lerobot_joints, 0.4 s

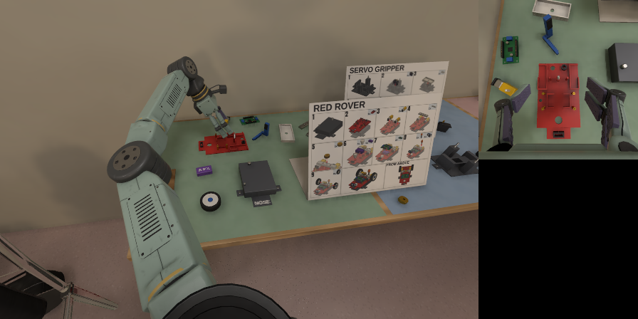R joints -30 87 73 50 75 90 68, 905 -52 94, 1 -50 -87, -100 -2 0, 95. Torso joints 618. Base. Head -8 45. Camera 237 -11 570, 70 -10 -71, -14 -99 0
{"j1.pos": -29.8, "j2.pos": 86.9, "j3.pos": 72.9, "j4.pos": 49.7, "j5.pos": 75.4, "j6.pos": 90.2, "j7.pos": 67.9, "grip.pos": 79, "t1.pos": 617.9, "forward.pos": 0.0, "left.pos": 0.0, "turn_left.pos": 0.0, "pan.pos": -8.0, "tilt.pos": 44.9}

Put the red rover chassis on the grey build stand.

{"j1.pos": -30.5, "j2.pos": 83.1, "j3.pos": 74.5, "j4.pos": 51.1, "j5.pos": 77.0, "j6.pos": 87.0, "j7.pos": 69.1, "grip.pos": 79, "t1.pos": 618.0, "forward.pos": 0.0, "left.pos": -0.3, "turn_left.pos": 0.0, "pan.pos": -8.0, "tilt.pos": 44.9}
